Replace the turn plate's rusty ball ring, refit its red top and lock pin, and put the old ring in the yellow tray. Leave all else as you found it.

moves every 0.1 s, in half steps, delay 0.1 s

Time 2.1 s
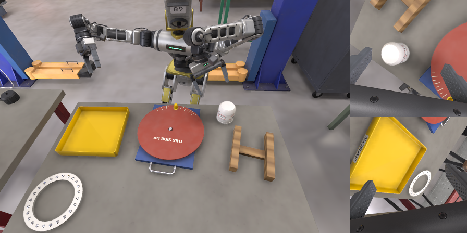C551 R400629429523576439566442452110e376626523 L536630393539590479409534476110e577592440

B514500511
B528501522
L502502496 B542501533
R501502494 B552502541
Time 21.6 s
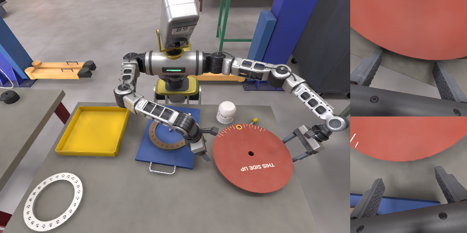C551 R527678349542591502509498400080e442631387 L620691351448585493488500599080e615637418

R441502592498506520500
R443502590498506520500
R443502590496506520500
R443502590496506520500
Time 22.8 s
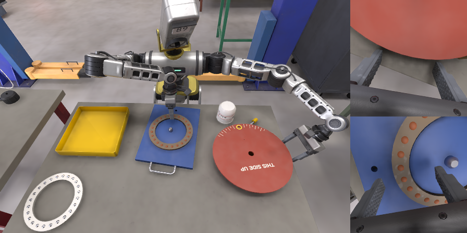C551 R490680405502599488495488401080e422602399 L620691351448585493488500599080e615637418

R498504504
hold
hold
R502512500500504500469
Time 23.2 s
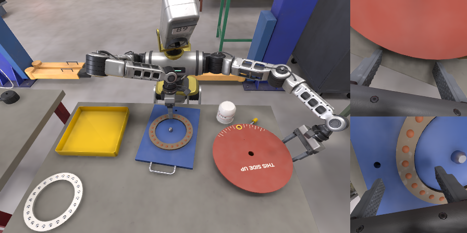C551 R489681406499599488495488401080e423602399 L620691351448585493488500599080e615637419

R504524500500506500500
R506530499500506500500
R506530499500506500500
R504528500500506500500
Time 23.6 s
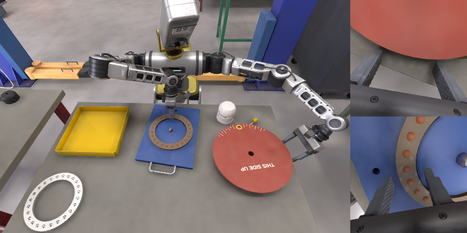C551 R490686406499599488491488401049e426604398 L620691351448585493488500599080e615637419

R504524500
R502514500500502500500
hold
hold
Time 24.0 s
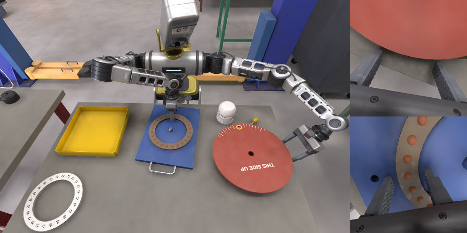C551 R491690406498599488488488401049e428606396 L620691351448585493488500599080e615637419

R500502500500500500460
R500502500500500500460
R500504502502500500460
hold
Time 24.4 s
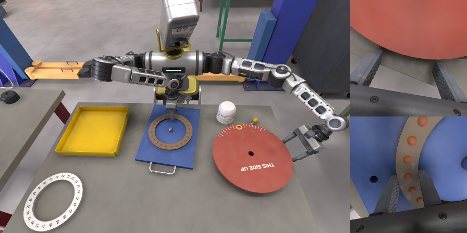C551 R491690406498599487488487402031e428606396 L620691351448585493488500599080e615637419

hold
hold
R500484502
R500464502
R496446496
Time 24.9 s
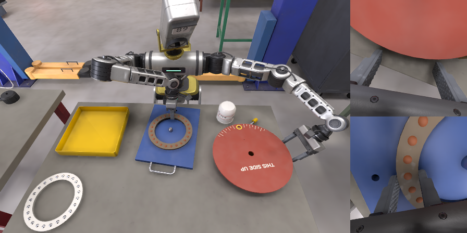C551 R491688406499599489488489401031e428605396 L620692351448585494488500599080e615637419

R485442491
R458454482
R431472471498498500500
R412488462e403514536
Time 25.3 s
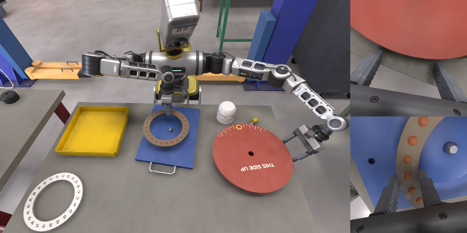C551 R484678404499599489488489401031e419603400 L620691351448585493488500599080e615637419

R404496459496498500500e400520546
R402498459496498502500e403526552
R400498464498498502500e409532557
R399498472e412536567
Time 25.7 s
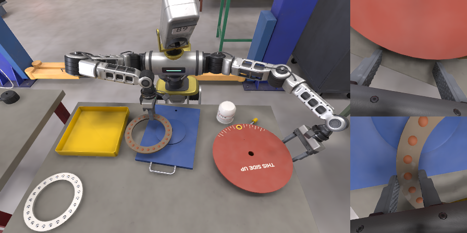C551 R463677395499599489490489401031e396608410 L620691351448585493488500599080e615637419

R396498480496498500500e417540578
R395496490
R396496502
R397498514498498502500
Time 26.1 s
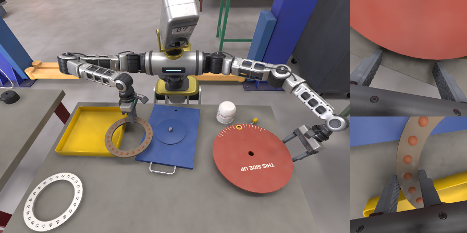C551 R440677392500599489492489401031e377617427 L620691351448585493488500599080e615637419

R396498522
R399496532
R401496540496498502500
R404496544
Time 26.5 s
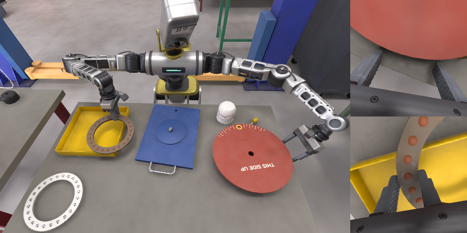C551 R417677398500599489493489401031e366632449 L620691351448585493488500599080e615637419

R404498544
R410502541e510576585
R419512536498498502500e515564575
R448534521e516536557
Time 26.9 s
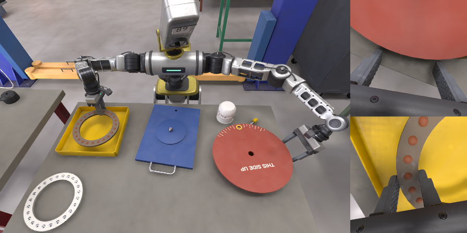C551 R397679407500599489494489401031e365649471 L620691351448585493488500599080e615637419

R475552509e511518547
R492550501e509512527
R498540500e506510522
R500528498
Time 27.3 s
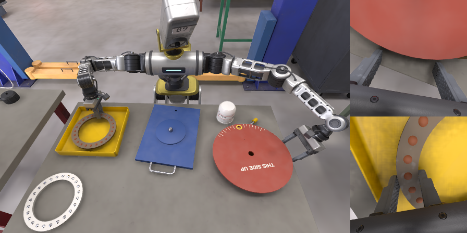C551 R392689410499599490495490401031e368654480 L620691351448585493488500599080e615637419

R500520498
R502510500
hold
hold
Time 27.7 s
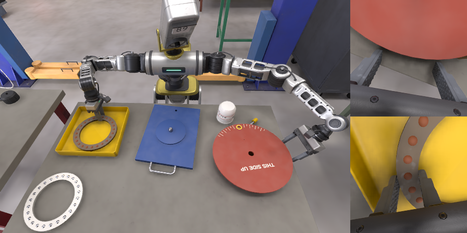C551 R392693409500599488495488401031e369655482 L620691351448585493488500599080e615637419

hold
R500502500500500500514
hold
hold
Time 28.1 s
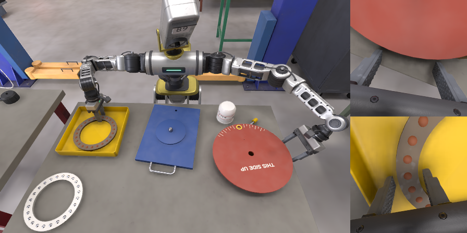C551 R392693409500599487494487401045e369655483 L620691351448585493488500599080e615637419

hold
R500490500
R500472500
R500452498500502500500
R497434492500504500500
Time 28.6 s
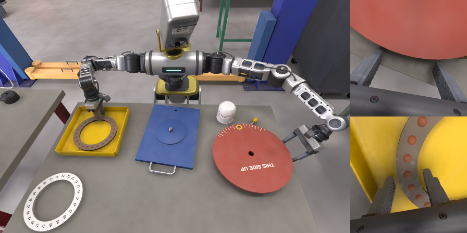C551 R392691409499599488495488401045e369654482 L620691351448585493488500599080e615637419

R495442470500506500500
R490468435502508500500
R487488409502510500500
R486498403500510500500
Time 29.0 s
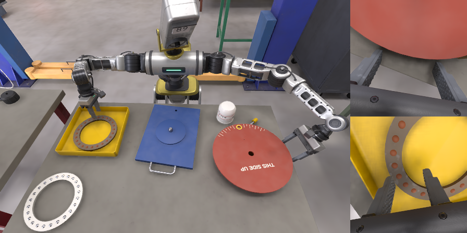C551 R391679402499599488490488401045e366648472 L620691351448585493488500599080e615637419

R484500401498508500500
R484502401498508500500
R484502401498508500500e512454418
R484502401498508502500
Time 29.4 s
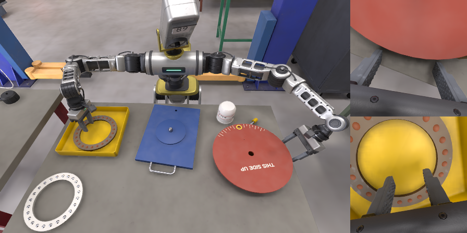C551 R388679380499599488483488402045e365637454 L620691351448585493488500599080e615637419

R484498399498508502500
R484502399500510500500
R484502399498510500500
R484502401498508500500
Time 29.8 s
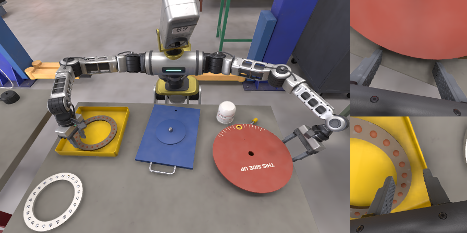C551 R384679358498599489477489403045e370628435 L620691351448585493488500599080e615637419

R484502403498508500500
R482502403498508502500
R483508411500508502500
R487520427500508500500
